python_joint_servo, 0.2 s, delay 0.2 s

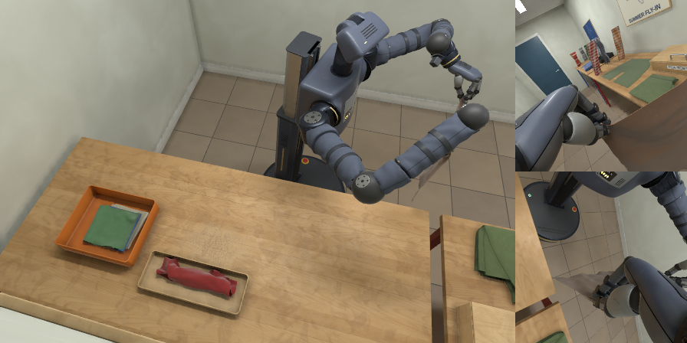R joints 109 39 -67 91 121 -104 -80, 478 -149 371, 47 0 -88, -68 64 -36, 0, tips 13 40 125, 21 48 125, 3 48 126, -13 47 121, -28 49 109. L joints 103 49 -62 130 64 -92 78, 477 128 370, 38 -20 -90, -92 -1 -39, 0, tips 14 -39 125, 22 -51 126, 4 -48 125, -13 -47 122, -27 -49 109. Torso joints 615. Base. Camera 304 -965 1219, -29 45 -85, 85 53 -1
right.servo_j([1.895, 0.678, -1.167, 1.586, 2.105, -1.813, -1.400])
right.gripper.move(0.000)
right.move_thumb(0.013, 0.040, 0.125)
right.move_index(0.021, 0.048, 0.125)
right.move_middle(0.003, 0.048, 0.126)
right.move_ring(-0.013, 0.047, 0.121)
right.move_little(-0.028, 0.049, 0.109)
left.servo_j([1.806, 0.863, -1.080, 2.276, 1.119, -1.603, 1.368])
left.gripper.move(0.000)
left.move_thumb(0.014, -0.039, 0.125)
left.move_index(0.022, -0.051, 0.126)
left.move_middle(0.004, -0.048, 0.125)
left.move_ring(-0.013, -0.047, 0.122)
left.move_little(-0.027, -0.049, 0.109)
torso.move(0.615)
base.move(0.000, 0.000, 0.000)

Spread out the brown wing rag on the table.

right.servo_j([1.894, 0.679, -1.167, 1.585, 2.104, -1.813, -1.403])
right.move_thumb(0.017, 0.058, 0.118)
right.move_index(0.019, 0.039, 0.122)
right.move_middle(0.005, 0.042, 0.123)
right.move_ring(-0.013, 0.047, 0.122)
left.servo_j([1.805, 0.860, -1.083, 2.274, 1.116, -1.603, 1.368])
left.move_thumb(0.017, -0.060, 0.118)
left.move_index(0.020, -0.039, 0.121)
left.move_middle(0.005, -0.043, 0.123)
left.move_ring(-0.012, -0.047, 0.122)
base.move(-0.027, -0.002, 0.178)
